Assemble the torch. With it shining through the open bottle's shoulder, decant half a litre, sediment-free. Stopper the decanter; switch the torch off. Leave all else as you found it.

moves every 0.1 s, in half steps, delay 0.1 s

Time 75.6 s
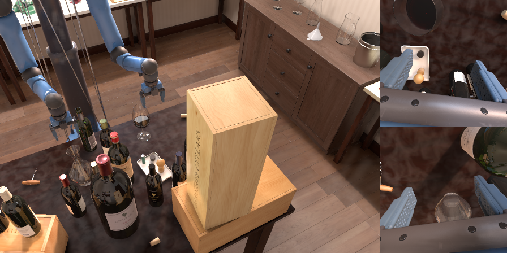C546 R349810526500600500588500548094e299763588 L456788564500600500588500548094e408754622

hold
R490488496 L496494502497500497500
R475472489500500500462 L489484506490500493500
R460458491497500497500 L479472511482500487500
R446452503493500496500 L470462516475502483500
R438454533488500495500 L464456519472502483500
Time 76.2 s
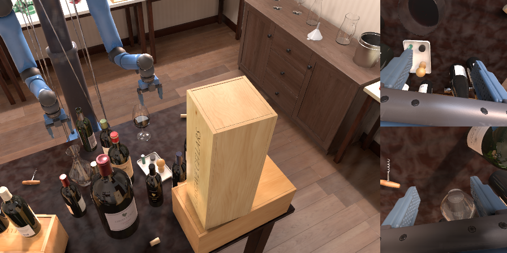C546 R343803524501600498588500548075e297763588 L453784565507599490588498548094e404757627

R433462566483500492500 L463458520474500484500
R439472583483496492500 L466474520480500490500
R453482582486490495500 L473494518486498498500
R474490562490488499500 L484504512
R492498536493488502500 L495504503
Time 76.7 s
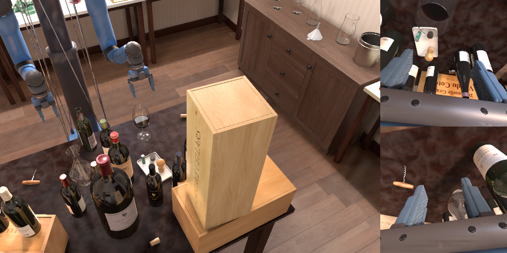C546 R327795543508598484585501552056e281765610 L444777571517594471588499548094e393763640

R501502514496490502500
R500502503
hold
hold
R500500503
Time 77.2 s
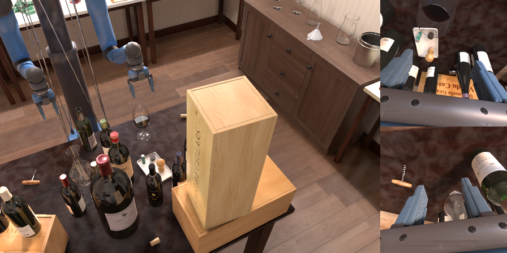C546 R327795546508598482582503556056e276765616 L444777570516594471588500548094e392763641

hold
L500500500499500501500
B500502500
B499504499
B498507498
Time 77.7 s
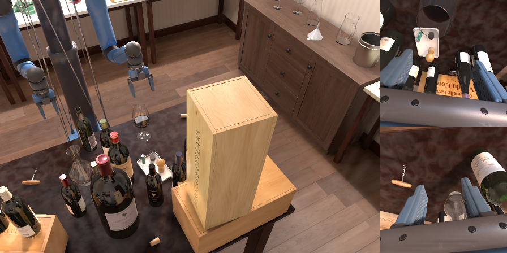C546 R327795546508598482583503556056e276765616 L444777571516594471588500548094e392763641

B497510497
L502498504 B497513496
B496515495
B495518495
B495521495
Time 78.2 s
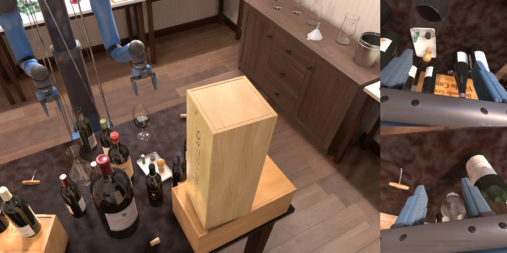C546 R330795551508598482583503555056e281765621 L448777574515594471588500547094e396763644

B494523494
B494525492
B493527492
B492530491
B491533491
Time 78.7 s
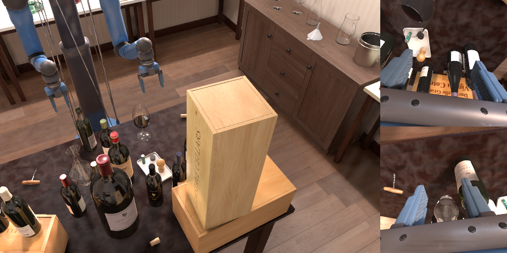C546 R339795562507598482585503553056e292765634 L457777581514594470590500544094e409763653

B491535490
B491537490
B491538489
B490540488
B490542488
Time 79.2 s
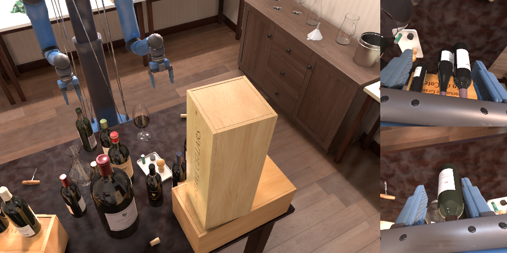C546 R351795574507598482587503549056e305765646 L469777589513594470591500541094e422763662

B489544487
B489546487
B488547487
B488548486
B487549485
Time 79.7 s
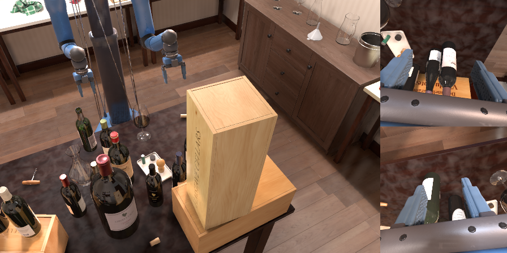C546 R366795590506598481589503545056e324765664 L486777599512594469593500536094e441763674

B487551485
B487552486
B488552486
B487552485
B487553484
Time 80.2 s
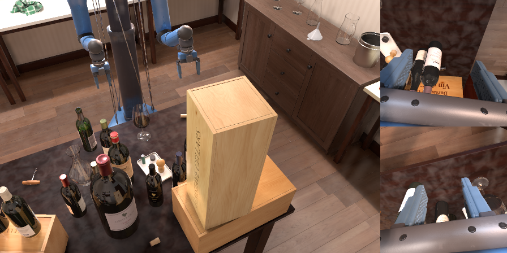C546 R387795609504598481592503539056e351765687 L507777610510594468595500530094e470763689

B487554484
B487554485
B486554485
B486554485
B487554484
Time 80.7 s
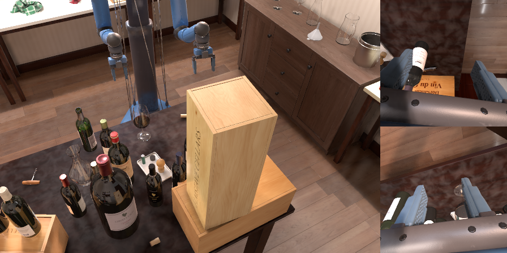C546 R406795624503598481594503534056e372765703 L525777619508594468597500525094e490763699

L500500500 B487554484
B487553485
B487552486
B487551485
B487550485
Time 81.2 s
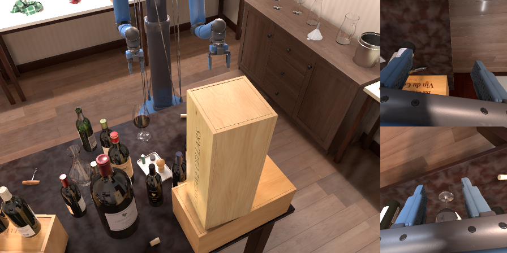C546 R427795639502598481596503529056e398765720 L546777627506594467598500519094e516763709

B488549486
B488549486
B488548486
B488546487
B489543488
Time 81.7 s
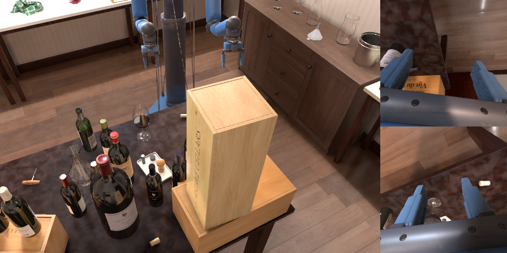C546 R447795652501598481597503523056e423765735 L565777634504594467599500514094e540763717

B490542488
B490541488
B490539489
B491536490
B491534490
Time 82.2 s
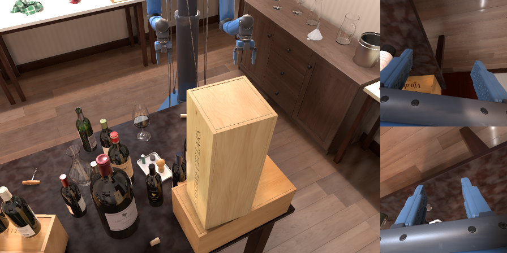C546 R465795662500598481598503519056e445765746 L582777638503594467600500509094e561763723

B492533490
B492531491
B493528492
B493525493
B494523494
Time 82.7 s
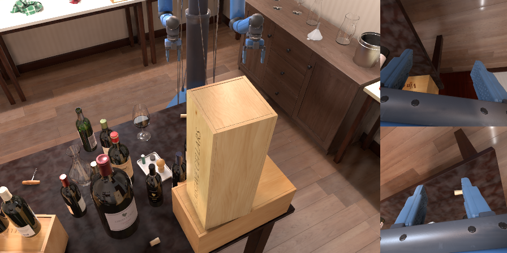C546 R479795669499598480599504515056e462765754 L595777641501594467600501506094e577763727

B495520494
B496518495
B496515496
B497512496
B498510497
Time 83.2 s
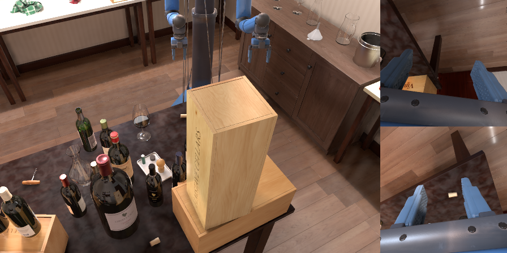C546 R487795673499598481599504513056e472765758 L602777643501594467600501504094e587763729

B498508498
B498504499
hold
hold
hold
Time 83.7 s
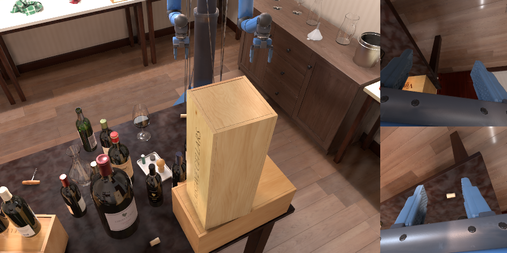C546 R489795674499598481599504513056e476765760 L604777643501594467600501503094e590763729

hold
hold
hold
hold
hold
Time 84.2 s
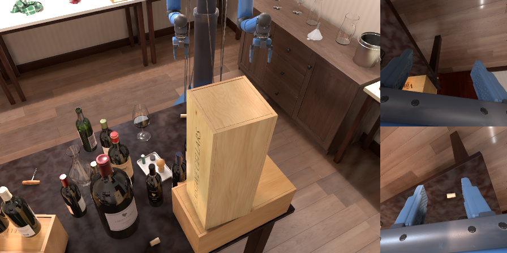C546 R489795674499598481599503513056e475765760 L604777643501594467600500503094e590763729

hold
hold
B501502500
B504507499
B508515497
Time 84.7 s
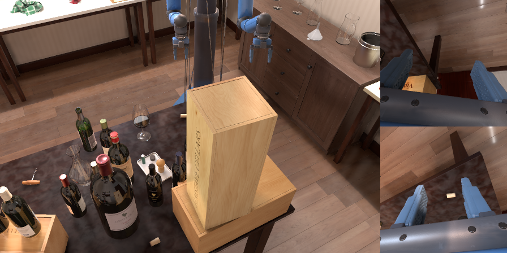C546 R489795674499598481599503513056e476765759 L604777643501594467600500503094e590763729

B513523495
B517530493
B521536492
B524542491
B527548490
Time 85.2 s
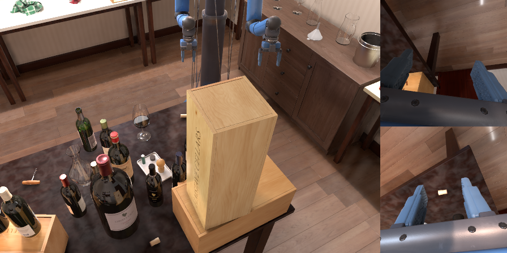C546 R503795667499598480599503510056e489765753 L617777633500594467600500501094e603763721

B529552489
B531554488
B532557488
B533559488
B534559487
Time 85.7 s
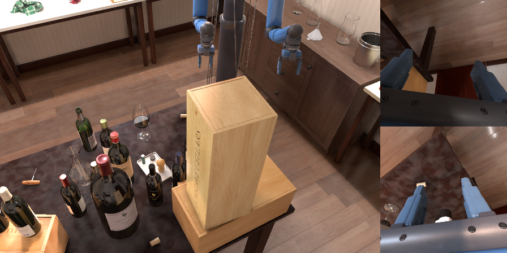C546 R529795652498598481600503506056e518765739 L642777612498594467600500496094e630763701

B534558487
B532556488
B531554489
B529551489
B527547490
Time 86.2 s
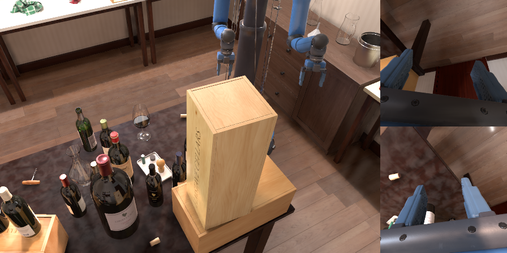C546 R555795634497598481600504501056e549765722 L666777589497594467600501492094e659763679

B523541491
B520535492
B516529494
B512522495
B508514497
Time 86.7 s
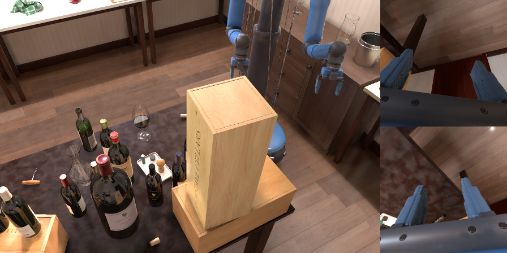C546 R572795622496598481600504498056e570765709 L682778574496594467599501489094e679763663

B504507498
B502502499
B504500499
B508501498
B513503496
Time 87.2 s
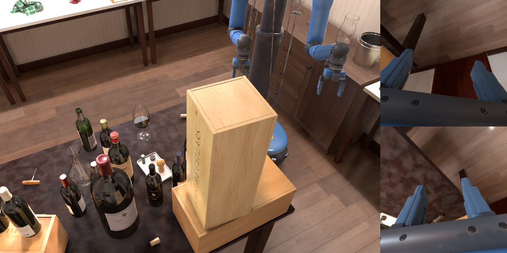C546 R573795620496598481600503498056e573765706 L682777572496594467599500488094e682763659

B517505494
B520506493
B523506492
B527506491
B529507490
